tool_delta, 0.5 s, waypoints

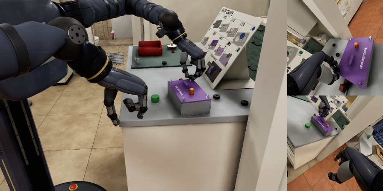R -46 280 450, 0 100 0, 90 0 43, 27, tips 15 17 124, 15 75 125, 6 43 74, -10 41 66, -21 39 59. L 167 333 818, 0 100 0, -86 0 51, 14, tips 15 -32 124, 24 -61 125, 6 -61 125, -10 -40 58, -21 -40 52. Base. Camera 1286, -2 45 89, 100 4 0

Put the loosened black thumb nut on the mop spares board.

R500500500500500500499t500500500i500500500m500500500l500499499 L501499500500500384486t503482494i499508497m500510496r500499499l500498498 B500500500
